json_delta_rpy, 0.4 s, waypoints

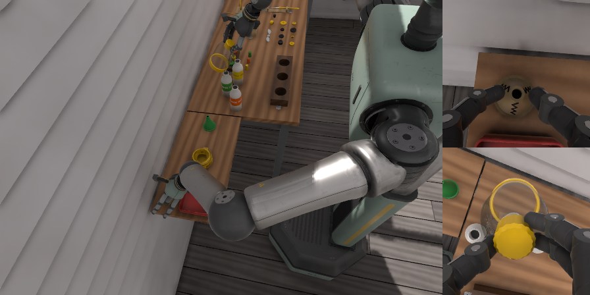R 562 -333 333, 49 -3 -87, 40 -88 26, 29, tips 0 -25 144, 23 17 146, 0 22 146, -23 80 145. L 693 251 73, 59 3 -81, 6 -100 0, 23, tips 0 22 145, 23 -86 142, 0 -19 147, -23 -86 142. Base. Camera 301 589 1044, 20 -50 -84, -96 -26 -8

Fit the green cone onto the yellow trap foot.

{"right": {"position": {"x": -0.2, "y": 0.5, "z": 0.4}, "rotation": {"roll": -0.2, "pitch": 0.2, "yaw": 0.1}, "grip": 0.12, "thumb": {"thumb_x": 0.0, "thumb_y": 24.8, "thumb_z": -9.9}, "index": {"index_x": 0.0, "index_y": -19.8, "index_z": -8.0}, "middle": {"middle_x": 0.0, "middle_y": -19.2, "middle_z": -7.3}, "ring": {"ring_x": 0.0, "ring_y": -0.3, "ring_z": 0.2}}, "left": {"position": {"x": -31.2, "y": -13.5, "z": 41.7}, "rotation": {"roll": -0.1, "pitch": -0.1, "yaw": 0.0}, "grip": 0.32, "thumb": {"thumb_x": 0.0, "thumb_y": 7.9, "thumb_z": 0.0}, "index": {"index_x": 0.0, "index_y": -16.1, "index_z": -11.7}, "middle": {"middle_x": 0.0, "middle_y": -9.0, "middle_z": 0.0}, "ring": {"ring_x": 0.0, "ring_y": -16.1, "ring_z": -11.7}}, "base": {"forward": -0.5, "left": -0.4, "turn_left": 0.0}}
